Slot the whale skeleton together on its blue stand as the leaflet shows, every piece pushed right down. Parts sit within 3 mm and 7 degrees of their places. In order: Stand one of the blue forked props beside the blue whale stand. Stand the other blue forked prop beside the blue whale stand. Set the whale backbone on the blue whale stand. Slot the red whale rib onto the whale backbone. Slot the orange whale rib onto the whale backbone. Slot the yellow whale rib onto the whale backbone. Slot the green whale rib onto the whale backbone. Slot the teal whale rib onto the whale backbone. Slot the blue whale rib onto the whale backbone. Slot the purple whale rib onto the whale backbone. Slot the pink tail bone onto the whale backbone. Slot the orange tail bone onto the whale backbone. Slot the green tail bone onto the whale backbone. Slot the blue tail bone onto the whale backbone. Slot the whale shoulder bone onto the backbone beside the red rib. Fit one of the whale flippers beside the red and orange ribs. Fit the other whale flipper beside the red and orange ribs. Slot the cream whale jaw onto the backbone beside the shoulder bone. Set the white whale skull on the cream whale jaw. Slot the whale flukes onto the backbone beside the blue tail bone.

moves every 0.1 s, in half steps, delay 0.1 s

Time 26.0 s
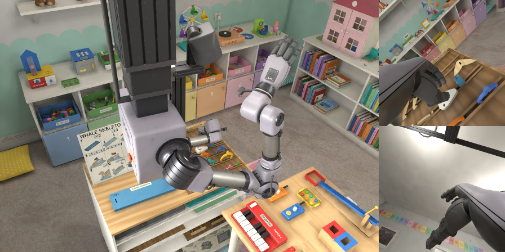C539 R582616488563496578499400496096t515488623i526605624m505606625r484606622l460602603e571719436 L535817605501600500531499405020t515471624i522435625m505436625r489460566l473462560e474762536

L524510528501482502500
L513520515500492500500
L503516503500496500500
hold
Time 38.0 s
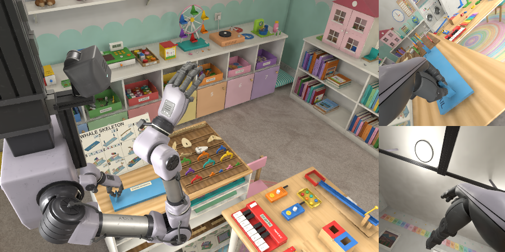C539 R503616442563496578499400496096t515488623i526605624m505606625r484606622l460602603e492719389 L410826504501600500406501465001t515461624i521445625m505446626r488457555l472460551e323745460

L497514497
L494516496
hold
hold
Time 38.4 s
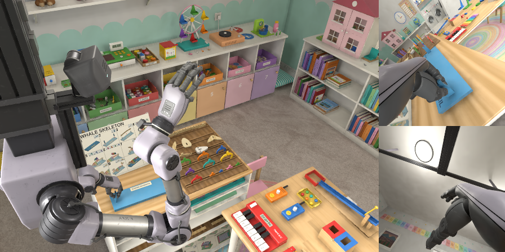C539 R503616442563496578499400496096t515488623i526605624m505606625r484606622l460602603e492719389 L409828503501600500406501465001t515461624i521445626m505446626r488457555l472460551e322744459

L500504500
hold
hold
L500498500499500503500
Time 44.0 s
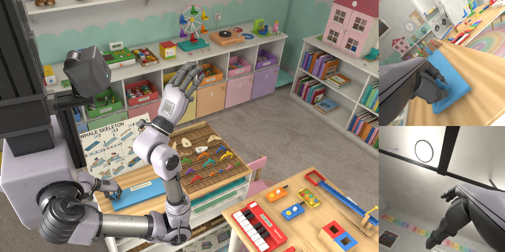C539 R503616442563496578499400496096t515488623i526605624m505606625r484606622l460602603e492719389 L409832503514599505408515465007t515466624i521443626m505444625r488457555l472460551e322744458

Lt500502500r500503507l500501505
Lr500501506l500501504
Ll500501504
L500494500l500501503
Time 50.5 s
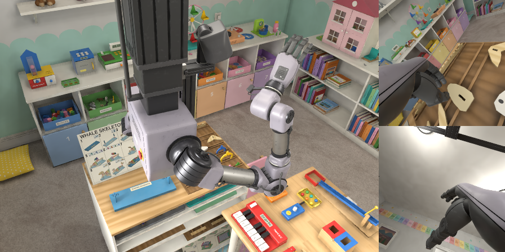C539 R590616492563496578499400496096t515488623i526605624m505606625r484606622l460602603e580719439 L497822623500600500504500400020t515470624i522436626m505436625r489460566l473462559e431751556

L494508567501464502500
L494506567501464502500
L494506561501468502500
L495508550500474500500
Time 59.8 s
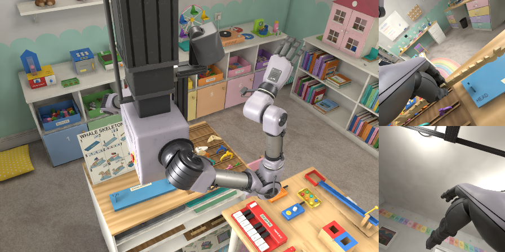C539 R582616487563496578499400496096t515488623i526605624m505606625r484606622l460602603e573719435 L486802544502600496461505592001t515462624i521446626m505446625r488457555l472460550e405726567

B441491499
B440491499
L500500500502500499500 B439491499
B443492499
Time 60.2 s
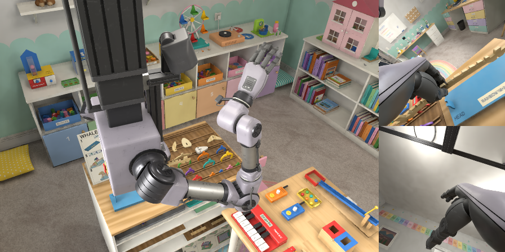C539 R559616473563496578499400496096t515488623i526605624m505606625r484606622l460602603e552719422 L463802530502600496461504592001t515462624i521446626m505446625r488457555l472460550e383726555

B449493499
B460494499
B471495499
B484497500
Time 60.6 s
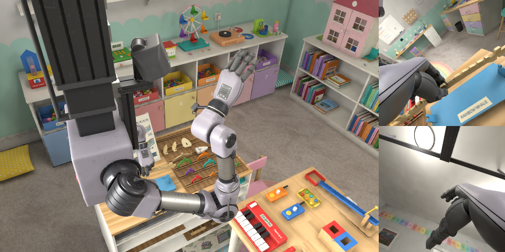C539 R541616463563497577499400497096t515488623i526605624m505606625r484606622l460602603e532719411 L445802520502600496461504592001t515462624i521446626m505446625r488457555l472460550e364726544

hold
hold
hold
hold
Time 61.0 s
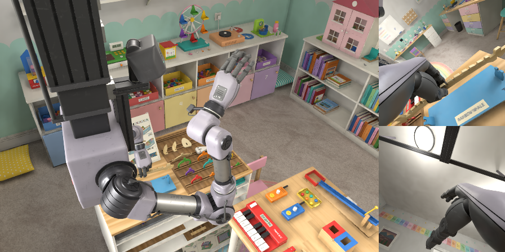C539 R539616461563496577499400496096t515488623i526605624m505606625r484606622l460602603e528719409 L444802519502600497461504592001t515462624i521446626m505446625r488457555l472460550e360726542

hold
hold
L498510501
L496520501
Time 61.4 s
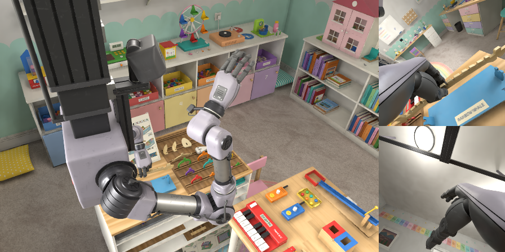C539 R539616461563496577499400496096t515488623i526605624m505606625r484606622l460602603e529719409 L443802519502600497461504592001t515462624i521446626m505446625r488457555l472460550e360726542

L494530500
L494536502
L496532501
L500522500
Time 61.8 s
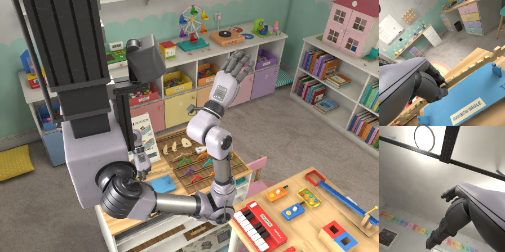C539 R539616461563496577499400496096t515488623i526605624m505606625r484606622l460602603e528719409 L442809519502600496461504592001t515462624i521446626m505446625r488457555l472460550e360732535

L500510500
hold
hold
L501502502501498502500
L503504501503498503500
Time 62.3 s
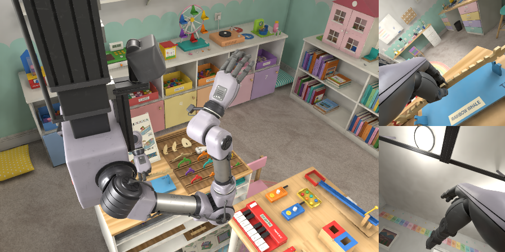C539 R539616461563496577499400496096t515488623i526605624m505606625r484606622l460602603e528719409 L442811519502600496461504592001t515462624i521446626m505446625r488457555l472460550e361735532

L504506501503500503500
L504506501503500503500
L503514501
L500522500
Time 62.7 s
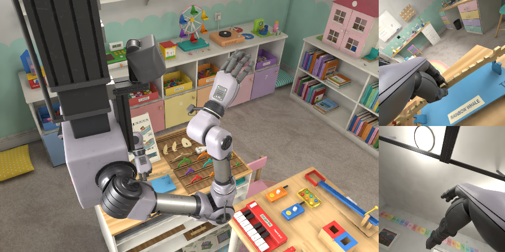C539 R539616461563496577499400496096t515488623i526605624m505606625r484606622l460602603e528719409 L443812519500600499460501592001t515462624i521446626m505446625r488457555l472460550e362738529

L500524500
L501524502
L500520500
L499518498t501485494i499512495m500506497
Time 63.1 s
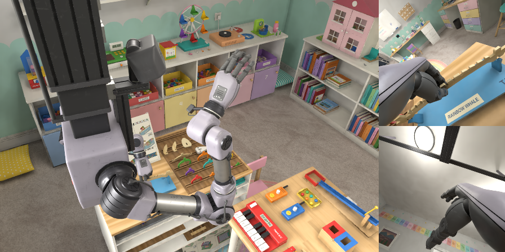C539 R539616461563496577499400496096t515488623i526605624m505606625r484606622l460602603e528719409 L443817520499600499460501592001t515462624i521446626m505446625r488457555l472460550e364742524

L500510500
hold
hold
L500500500
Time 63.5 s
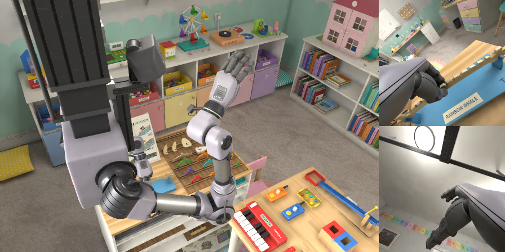C539 R539616461563496577499400496096t515488623i526605624m505606625r484606622l460602603e528719409 L443820520499600499460501592001t515462624i521446626m505446625r488457555l472460550e364744522

hold
L500502500
L500504500499500498500
L500506500
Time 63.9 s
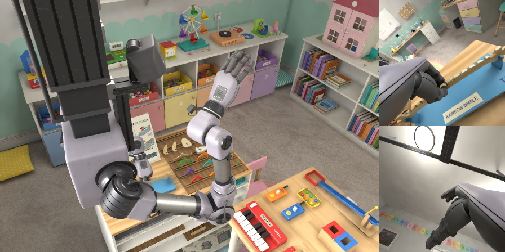C539 R539616461563496578499400496096t515488623i526605624m505606625r484606622l460602603e528719409 L443820520499600499460501592001t515462624i521446626m505446625r488457555l472460550e365744522

L498506501
hold
hold
Lt502489496i499509497m500504498
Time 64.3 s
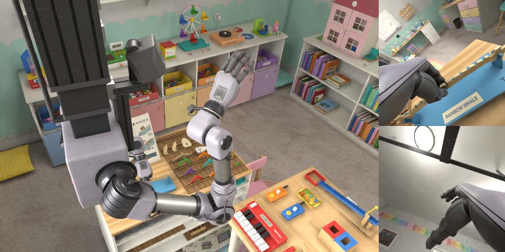C539 R539616461563496577499400496096t515488623i526605624m505606625r484606622l460602603e528719409 L443821519500600498460501592001t515462624i521446626m505446625r488457555l472460550e365744522

Lt501496499i500503499m500502499
Lt500501500i500499500m500499500
hold
Lt500501500i500499500m500499500
L500502500m500499500
Lt500503500i500497500m500497500
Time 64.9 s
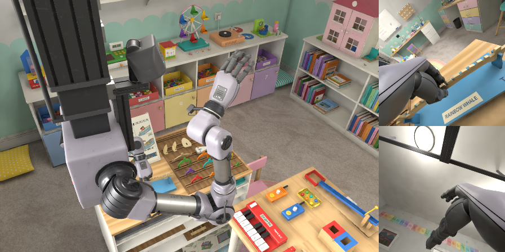C539 R539616461563496577499400496096t515488623i526605624m505606625r484606622l460602603e528719409 L443821520500600499460501592005t515464624i521444626m505444625r488457555l472460550e365744521

Lt500507500i501490500m500493500r500501503l500501503
Lt500508500i501491499m500492500r500501505l500501504
Lt500505500r500501505l500501505
Lt500501500i500499499r500501505l500501505
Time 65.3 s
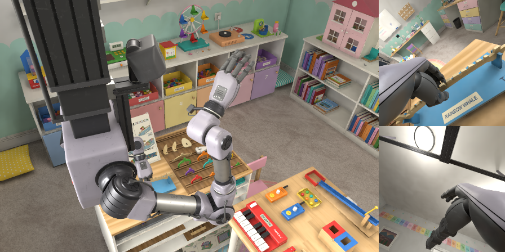C539 R539616461563496577499400496096t515488623i526605624m505606625r484606622l460602603e528719409 L443821520500600499460501592019t515471624i522436626m505437625r488458559l473461553e365744521

Lr500501505l500501504
L500498500r500501504l500501503
L500488500r500501503l500501502
L500476500r500501502
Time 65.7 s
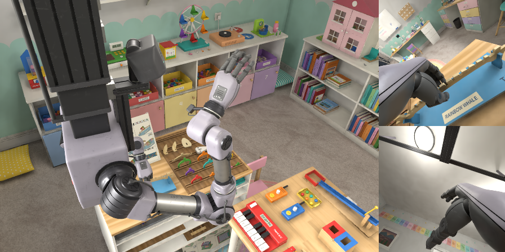C539 R539616461563496577499400496096t515488623i526605624m505606625r484606622l460602603e528719409 L443821519500600499460501592020t515471624i522436625m505436625r489459564l473462558e365744521

L500460500
L500448500
L499442503
L499446503
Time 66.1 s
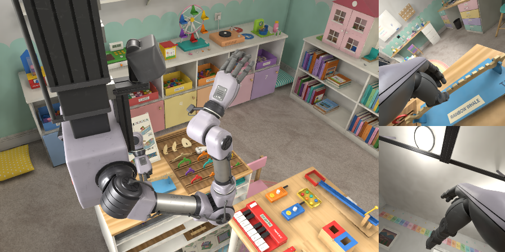C539 R539616461563496578499400496096t515488623i526605624m505606625r484606622l460602603e528719409 L443811519500600499460501592020t515471624i522436625m505436625r489460566l473463559e362738528

L500458500
L501474497
L501486497
hold
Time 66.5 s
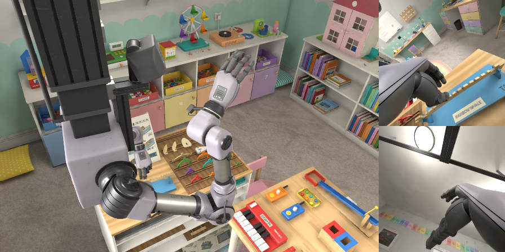C539 R539616461563496578499400496096t515488623i526605624m505606625r484606622l460602603e528719409 L443803520500600499460501592020t515471624i522436625m505436625r489460566l473463559e360728539

hold
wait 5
B503498502
B510493508
B520485515
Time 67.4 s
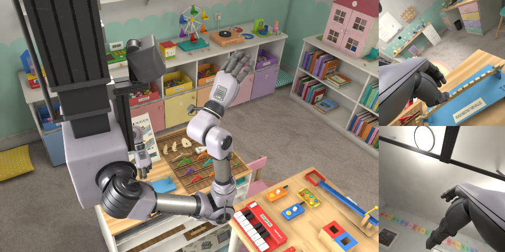C539 R539616462563496578499400496096t515488623i526605624m505606625r484606622l460602603e529719409 L443803520500600499460501592020t515471624i522436625m505436625r489460566l473463559e360728540

B529477523
B538471530
B545467536
L505500503 B549464539
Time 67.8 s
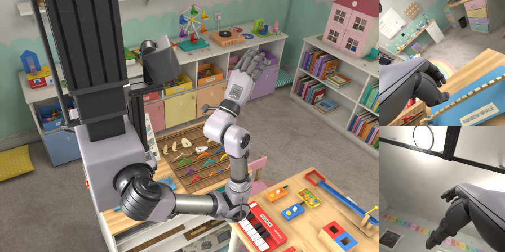C539 R552616465558496581499400496096t515488623i526605624m505606625r484606622l460602603e545719412 L452803516500600498454501589020t515471624i522436625m505436625r489460566l473463559e368727532

B549463539
B550463540
B547465537
B542469533
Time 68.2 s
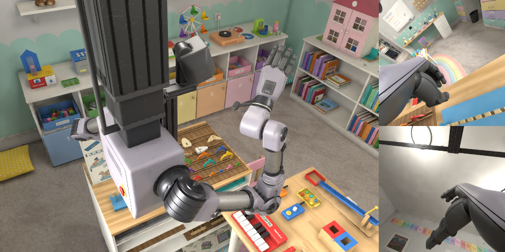C539 R574616474548496588499400496096t515488623i526605624m505606625r484606622l460602603e573719420 L469803513501600498444502583020t515471624i522436625m505436625r489460566l473463559e384728518

B535474528
B527480522
B516487513
B506495505
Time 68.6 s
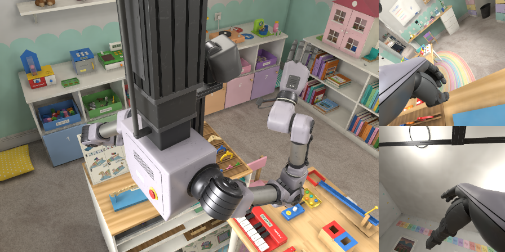C539 R590616482540496592500400496096t515488623i526605624m505606625r484606622l460602603e594719428 L482803512501600499437501577020t515471624i522436625m505436625r489460566l473463559e396728509

hold
hold
hold
hold
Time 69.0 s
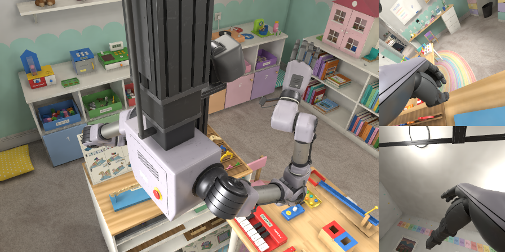C539 R591616483539496592500400496096t515488623i526605624m505606625r484606622l460602603e596719429 L482803512500600499436501577020t515471624i522436625m505436625r489460566l473463559e397728508

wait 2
Lt500504502i500494502m500503498
Lt500517503i502481503m500515486
Lt500530501i503471502m500521468
Lt501534497i503469498m500514460
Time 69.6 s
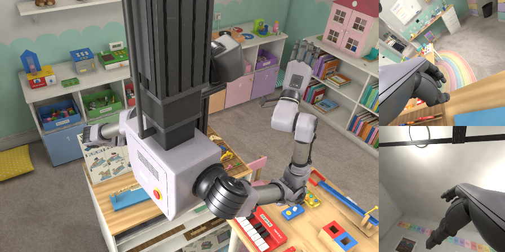C539 R591616483539496592500400496096t515488623i526605624m505606625r484606622l460602603e596719429 L482803511500600499436501577027t515476626i523428627m505441621r489460566l473463559e397728508

Lt500526496i502478496m500506466
Lt500514497m500500482
Lm500500492
hold
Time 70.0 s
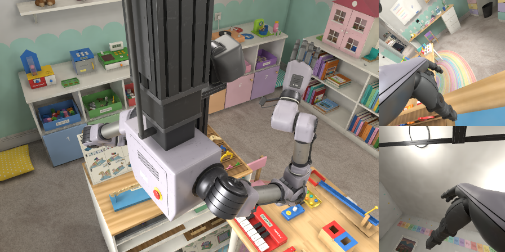C539 R591616483539496592500400496096t515488623i526605624m505606625r484606622l460602603e596719429 L482803511501600499436501577069t515511623i526397625m505456577r489460566l473463559e397728508

hold
hold
hold
L505502503500494500500t500494501i499506501
L510504505500488500500t500490501i499509501
